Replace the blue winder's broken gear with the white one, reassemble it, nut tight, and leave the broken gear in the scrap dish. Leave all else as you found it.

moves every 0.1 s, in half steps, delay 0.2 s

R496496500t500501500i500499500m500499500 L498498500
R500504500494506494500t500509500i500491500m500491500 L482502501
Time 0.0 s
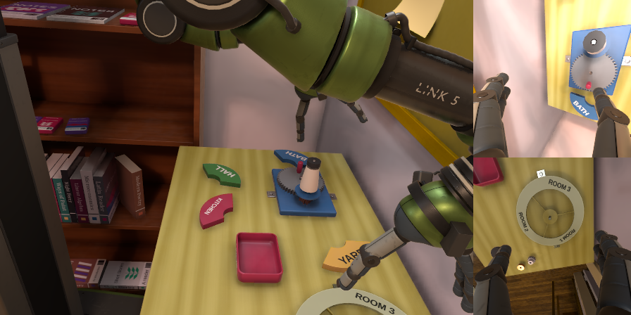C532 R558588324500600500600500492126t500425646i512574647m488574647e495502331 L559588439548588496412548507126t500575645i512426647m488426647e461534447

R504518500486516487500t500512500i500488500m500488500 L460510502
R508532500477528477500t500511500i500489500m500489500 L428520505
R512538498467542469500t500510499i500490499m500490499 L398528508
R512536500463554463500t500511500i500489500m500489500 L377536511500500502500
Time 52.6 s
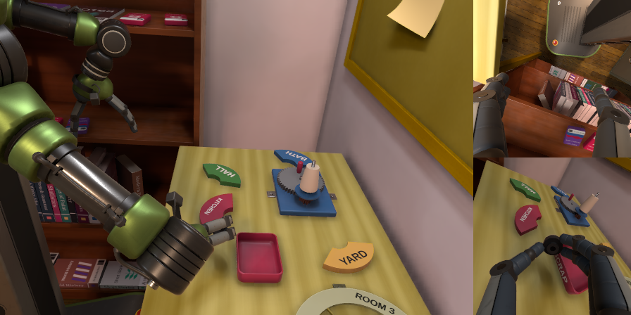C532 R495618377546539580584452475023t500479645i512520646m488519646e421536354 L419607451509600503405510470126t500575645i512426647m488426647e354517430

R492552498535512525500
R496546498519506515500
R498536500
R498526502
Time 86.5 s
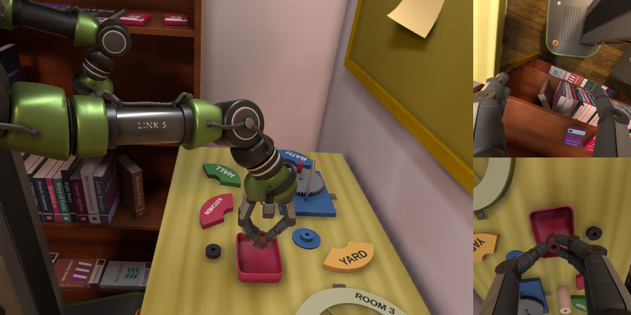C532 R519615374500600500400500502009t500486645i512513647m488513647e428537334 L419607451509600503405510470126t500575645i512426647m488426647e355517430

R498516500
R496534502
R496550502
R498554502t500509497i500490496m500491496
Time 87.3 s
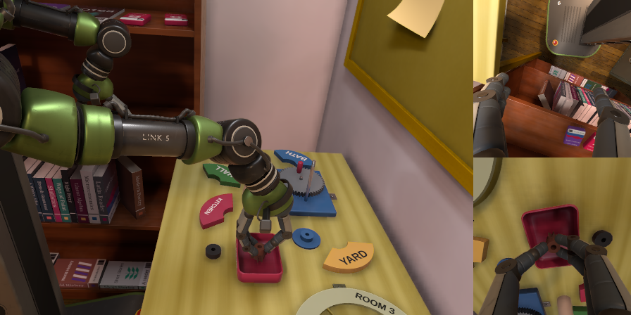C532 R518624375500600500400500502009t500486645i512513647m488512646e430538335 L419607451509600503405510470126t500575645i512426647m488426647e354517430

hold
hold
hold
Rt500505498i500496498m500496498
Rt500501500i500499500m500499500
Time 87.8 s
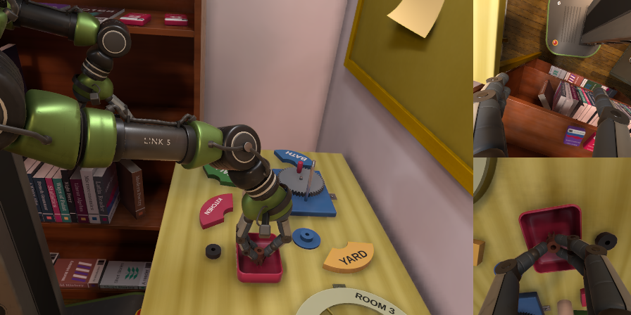C532 R518626375500600500400500502009t500486645i512512646m488512646e431538335 L419607451509600503405510470126t500575645i512426647m488426647e355517430

Rt500498500i500501500m500501500
R500498500t500497500i500503500m500503500
R498478498t500496500i500504500m500504500
R500456494t500494500i500507500m500507500
R503436470i500506500
R506430442t500497500
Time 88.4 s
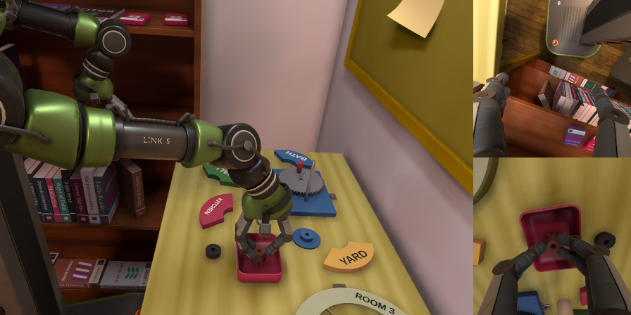C532 R518625374500600500400500501017t500482646i512516647m488516646e431538335 L419607451509600503405510470126t500575645i512426647m488426647e355517430

R509440414500504500500
R512454398498510500500
R514468394498524500500
R512478394498536500500
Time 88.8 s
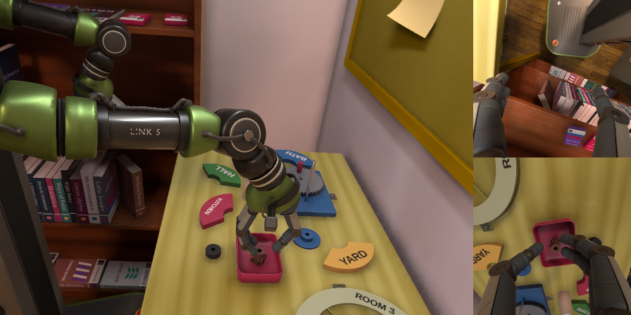C532 R519615365500600501400500503026t500478646i512521647m488521646e425537335 L419607451509600503405510470126t500575645i512426647m488426647e355517430

R514486390500544500500
R515490382500546500500
R515494374498546500500
R515496366498544500500
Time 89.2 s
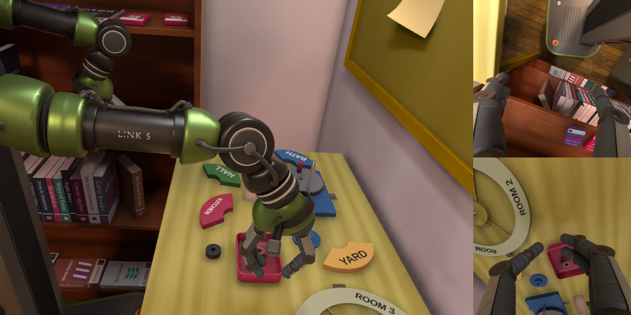C532 R522611348500600501402500521026t500478646i512521647m488521646e421536340 L419607451509600503405510470126t500575645i512426647m488426647e355517430

R515498362498544500500
R517500363498544500500
R515502366498546502500
R515504374498546500500
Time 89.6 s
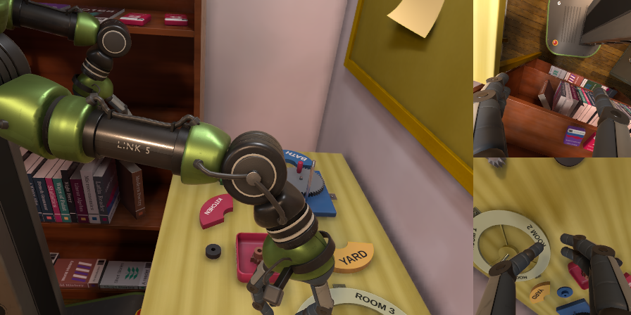C532 R524611327500600501410500544026t500478646i512521647m488521646e424537346 L419607451509600503405510470126t500575645i512426647m488426647e355517430

R512504386498548500500
R512506396498546500500
R512510394498534500500
R514516390
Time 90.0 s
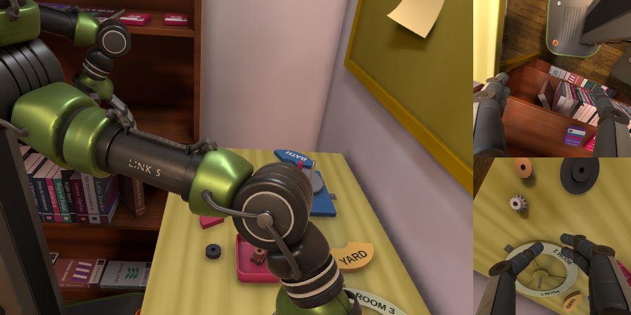C532 R526611308500600501424500565026t500478646i512521647m488521646e432539348 L419607451509600503405510470126t500575645i512426647m488426647e354517430

R512524400
R509530420
R506524448
hold
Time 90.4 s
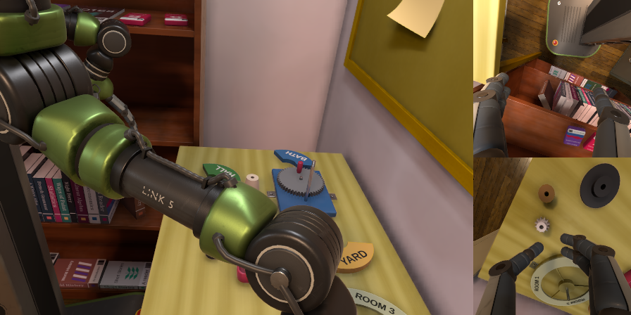C532 R528614291500600501432500574026t500478646i512521647m488521646e442540346 L419607451509600503405510470126t500575645i512426647m488426647e355517430

R500504490
hold
hold
hold
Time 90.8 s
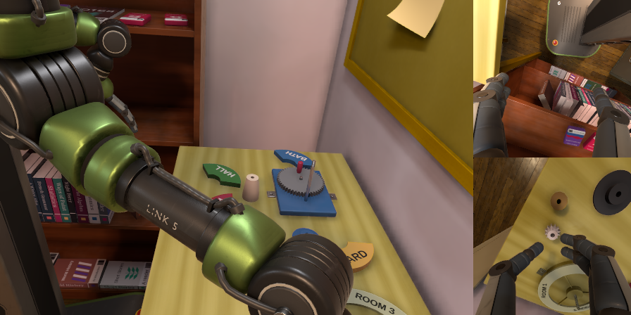C532 R529617286500600500432500574026t500478646i512521647m488521646e446540344 L419607451509600503405510470126t500575645i512426647m488426647e355517430

hold
R498522498
R498546494
R498558494
R498556496
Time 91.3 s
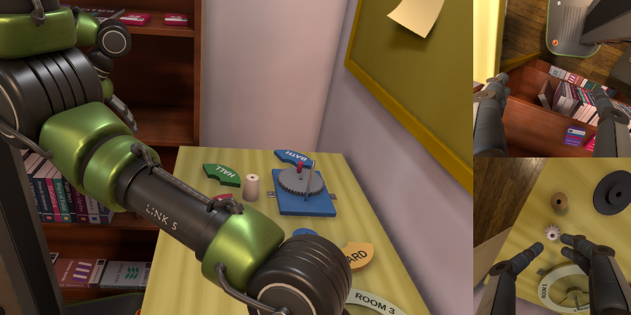C532 R529617286500600500432500574026t500478646i512521647m488521646e446540343 L419607451509600503405510470126t500575645i512426647m488426647e355517430

R500540498
hold
hold
hold
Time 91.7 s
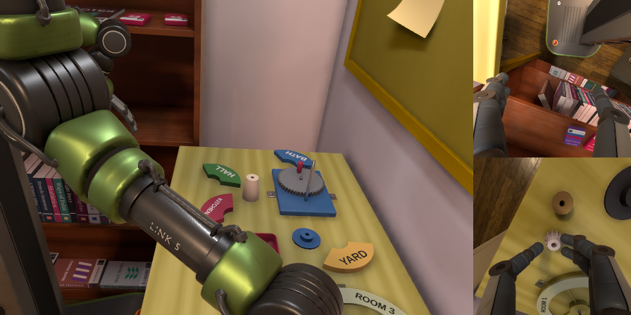C532 R529626285500600500432500574026t500478646i512521647m488521646e449540342 L419607451509600503405510470126t500575645i512426647m488426647e355517430

hold
Rt500505500i500496500m500496500
Ri500495500
Rt500505500i500495500m500495500
Rt500505500i500495500m500495500
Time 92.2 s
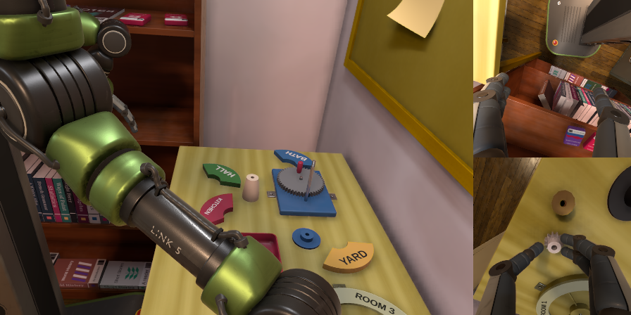C532 R529627285500600500432500574024t500479646i512521647m488520646e449540341 L419607451509600503405510470126t500575645i512426647m488426647e355517430

Rt500505500i500495500m500495500
Rt500505500i500495500m500495500
Rt500500499i500495500m500500499
Rt500505498i500497499m500497499
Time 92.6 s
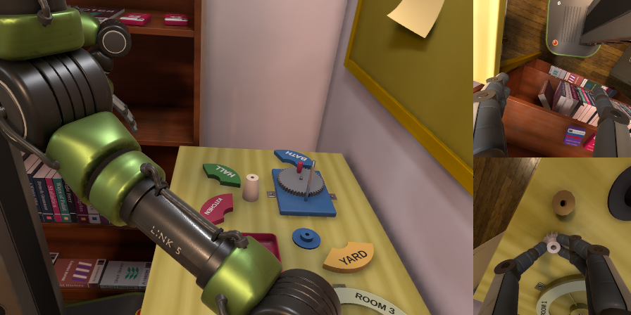C532 R529627285500600500432500574013t500485646i512515647m488515647e449540341 L419607451509600503405510470126t500575645i512426647m488426647e355517430

Rt500509496i500495497m500494497
Rm500494498
R498494500
R500472502
